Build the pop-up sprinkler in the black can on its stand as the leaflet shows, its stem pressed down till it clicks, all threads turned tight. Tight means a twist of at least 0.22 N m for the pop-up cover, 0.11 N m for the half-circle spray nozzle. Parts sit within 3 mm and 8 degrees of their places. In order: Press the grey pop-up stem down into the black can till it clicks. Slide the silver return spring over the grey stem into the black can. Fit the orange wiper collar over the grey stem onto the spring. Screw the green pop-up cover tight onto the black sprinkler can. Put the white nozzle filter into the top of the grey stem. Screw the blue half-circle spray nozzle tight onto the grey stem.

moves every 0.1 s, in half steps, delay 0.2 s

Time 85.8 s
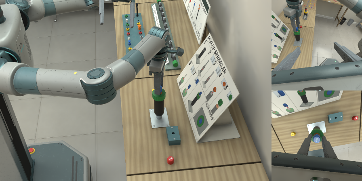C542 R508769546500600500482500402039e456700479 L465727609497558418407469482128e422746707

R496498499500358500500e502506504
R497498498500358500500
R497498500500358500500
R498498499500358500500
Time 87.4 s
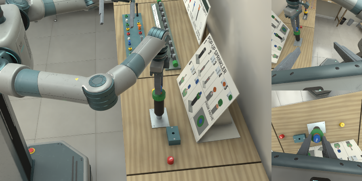C542 R508769546500600500513500599039e456707478 L465728609497558418407469482128e422746707

R498498499500446500500
hold
hold
hold
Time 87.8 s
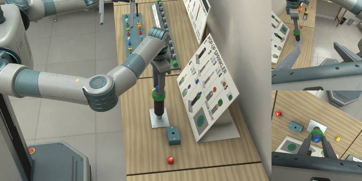C542 R508769546500600500462500593039e456708478 L465728609497558418407469482128e422746707

hold
R497498498500500500480
hold
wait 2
R498498499500526500500
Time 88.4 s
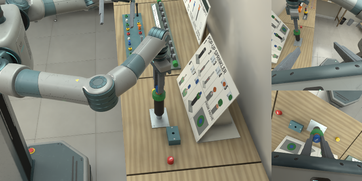C542 R508769546499600500461500592026e456708478 L465728609497558418407469482128e422746707

R498498499500570500492
R498498499498612499500e501492506
R498498499498636499500
R498498499498644499500
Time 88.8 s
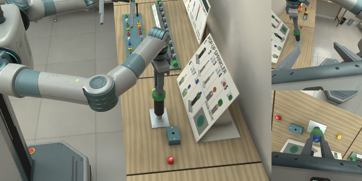C542 R508769546499600500480499598026e456708478 L465728609497558418407469482128e422746707

R498498499500646500500
R497498498500646500500
R497498498500648500500e502490507
R497498500499648502500
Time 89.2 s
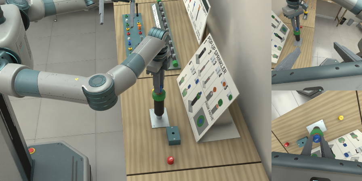C542 R509770546500600501557500582026e456707478 L465728609497558418407469482128e422746707

R497498500499648502500
R497498500499648502500
R498498499500648500500
R498498499500648500500
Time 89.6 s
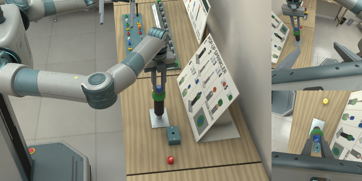C542 R508770546500600500599500514026e456705478 L465727609497558418407469482128e422746707

R498498499500648500500e499488504
R498498499502648501500
R497498500502648501500
R497498500502648501500
